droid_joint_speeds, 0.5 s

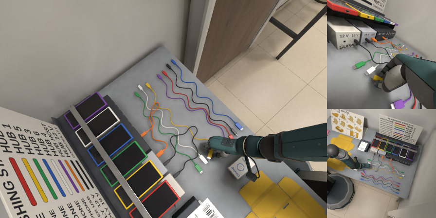R joints -39 70 103 -34 27, 462 365 15, -9 28 -96, 95 31 1, 5, tips 15 33 124, 16 61 125, 7 45 65. Torso joints 815. Base. Camera 524 511 719, 27 -16 -95, -63 -78 -5

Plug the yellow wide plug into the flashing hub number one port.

[0.06, 0.22, 0.07, -0.68, 0.87, 1.00, -0.003, -0.001, 0.000, 0.000, 0.000, 0.000, 0.000, 0.000, 0.000, 0.000, 0.000, 0.000, 0.000]
